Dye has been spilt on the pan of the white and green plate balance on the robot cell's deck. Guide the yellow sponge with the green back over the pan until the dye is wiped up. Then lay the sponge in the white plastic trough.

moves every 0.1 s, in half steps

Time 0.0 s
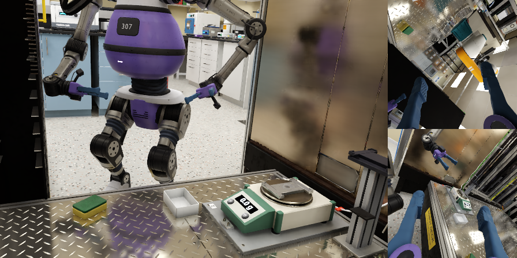C517 R407571583599507492495465407100e353534660 L505567582466507406584458466100e565495633

hold
L492502488501494507500
L480504472503484519500
L475504461505476526500
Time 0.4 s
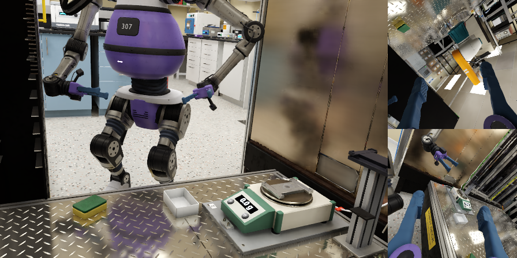C517 R407571583599507492495465407100e353534660 L502568578473505404590467473100e563498635

L475504458506476527500
L475504461507478529500
L473504459507478529500
L475506458504478528500
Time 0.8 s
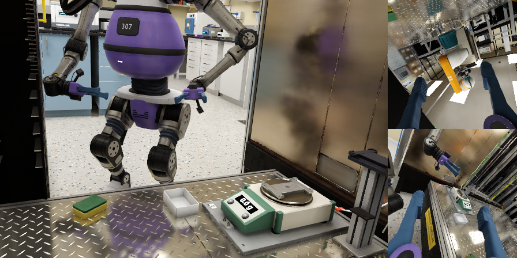C517 R407571583599507492495465407100e353533660 L496569568490506401599489489100e557507637

L476504459504478528500
L476504459506480530500
L475504458507480531500
L475504458506480530500
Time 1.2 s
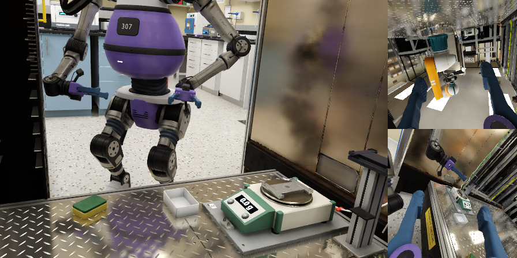C517 R407571583599507492495465407100e353533660 L491570559504509400599513505100e549516639

L476504459506482530500
L476504459507482531500
L475504458507482531500
L475504458506482530500
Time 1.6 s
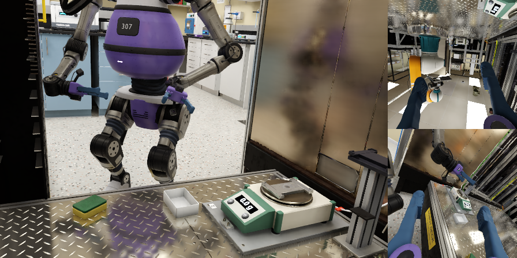C517 R407571583599507492495465407100e353533660 L485571549515516402591535520100e540524638

L476504459506482533500
L476504459506484533500
L475506458506484533500
L473504459506484533500
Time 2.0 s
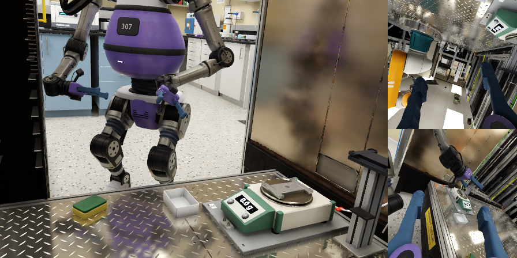C517 R407571583599507492495465407100e353533660 L480572540523525406576556533100e530530635

L473504459507484531500
L473504459507486531500
L473504459506486533500
L473504462506484533500
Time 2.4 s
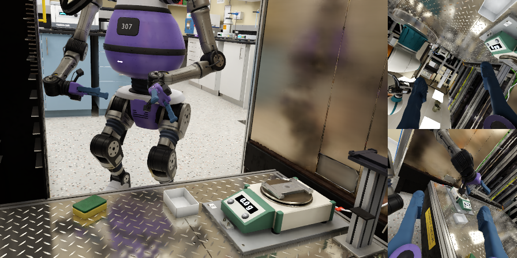C517 R407571583599507492495465407100e353533660 L474573531527535410556570544100e520534631

L473504462506484533500e459510473
L472504461506486533500
L472504461507486534500
L472504463509486533500
